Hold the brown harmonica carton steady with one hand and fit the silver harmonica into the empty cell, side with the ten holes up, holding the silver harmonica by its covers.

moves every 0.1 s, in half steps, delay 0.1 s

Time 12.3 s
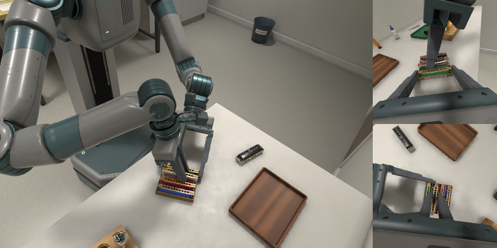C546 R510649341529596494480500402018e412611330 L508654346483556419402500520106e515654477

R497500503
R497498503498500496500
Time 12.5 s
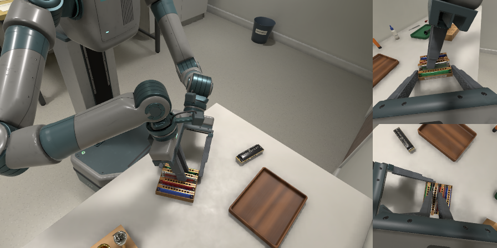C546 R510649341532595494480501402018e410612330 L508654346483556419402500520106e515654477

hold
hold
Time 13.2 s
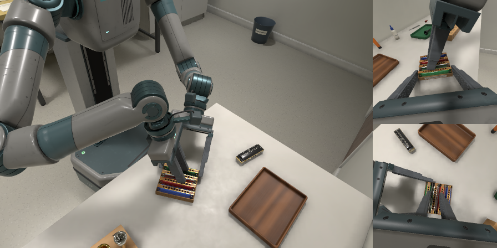C546 R509649341533594494480500402024e408612330 L508654346483556419402500520106e515654477

R499492504500500500506
R499484504
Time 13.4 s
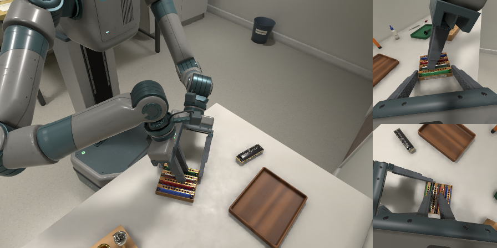C546 R509649341533594494480500402024e408612330 L508654346483556419402500520106e515654477

R496466505500500500509 L499498502500500500522
R492444504
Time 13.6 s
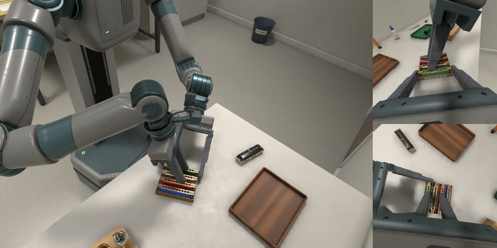C546 R509649341533594494480501402030e408612330 L508654346483556419402500520106e515654477

R483420505500500500506 L499490504
R475400508 L499476507
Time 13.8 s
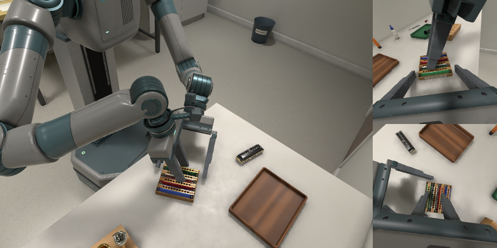C546 R509646341533594494480501402039e409610330 L508654346483556419402500520128e515654477

R470394509499500502504 L502456522
R468398508 L508434545
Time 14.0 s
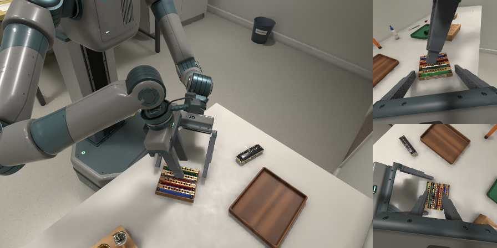C546 R507638342533594494480501402045e409607329 L508653347483556419402500520128e515654477

R474414507e498452486 L513420570e532494521
R479436507 L518416589e537496530
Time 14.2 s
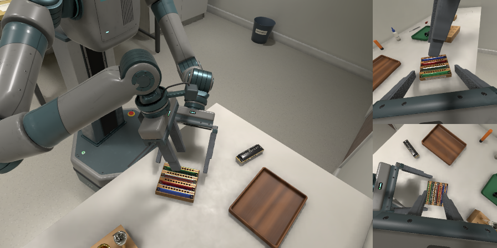C546 R505630342533594493480500402049e409603328 L508649349483556419402500520128e516654478

R485460506 L517426588
L514444572
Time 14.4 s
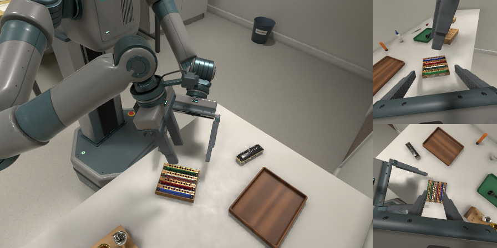C546 R503624343533594493480500402049e409599327 L509643355483555419402500520128e519653480

L510464549
R499496502
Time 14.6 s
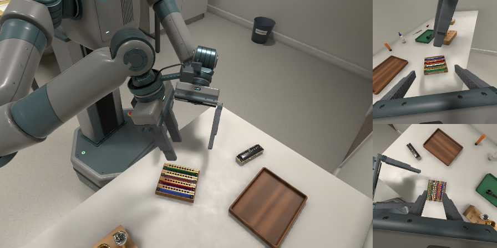C546 R502622343532594493480500402049e409598326 L511637362483555418402500520128e522653483

hold
hold
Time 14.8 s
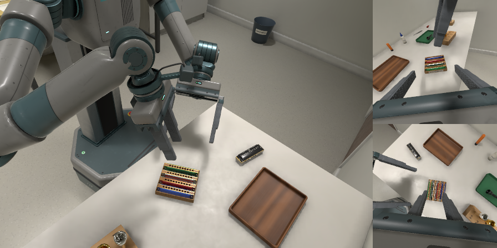C546 R502622343532594493480500402049e409598326 L511636364483556419402500520128e523653484

hold
hold
hold
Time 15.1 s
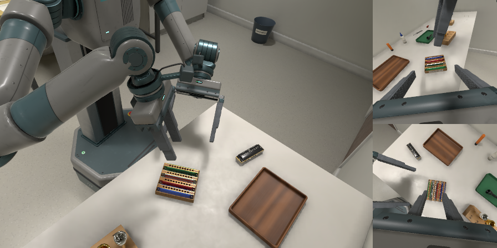C546 R502622343532594493480500402049e409598326 L511635365483556419402500520128e523653484

hold
R501498506 L499498504
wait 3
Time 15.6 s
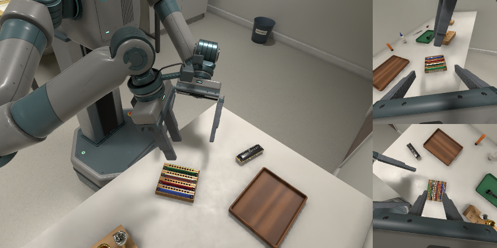C546 R502622343532594494480500402049e409598326 L511635365483556419402500520128e523653484

hold
hold
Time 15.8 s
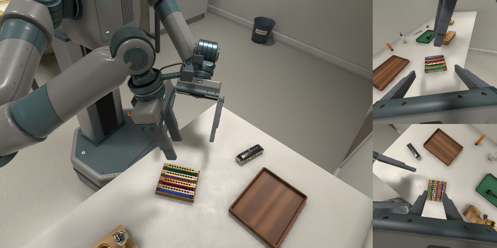C546 R502622343532594493480500402049e409598326 L511635365483556419402500520128e523653484

hold
hold
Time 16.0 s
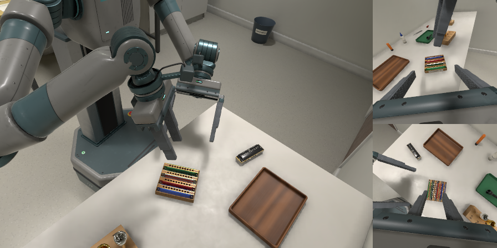C546 R502622343532594493480500402049e409598326 L511635365483556419402500520128e523653484

hold
hold
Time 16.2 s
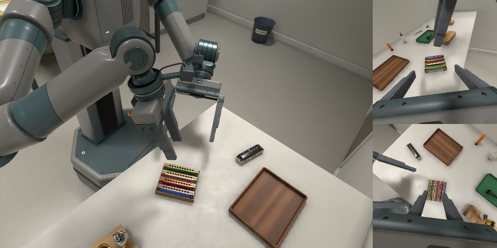C546 R502622343532594493480500402049e409598326 L511635365483556419402500520128e523653484

hold
hold
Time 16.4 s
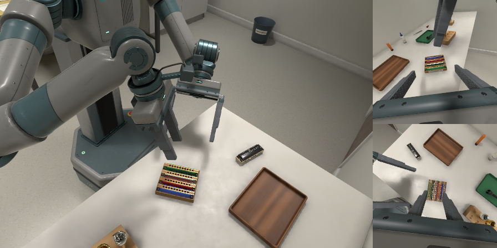C546 R502622343532594493480500402049e409598326 L511635365483556419402500520128e523653484

done
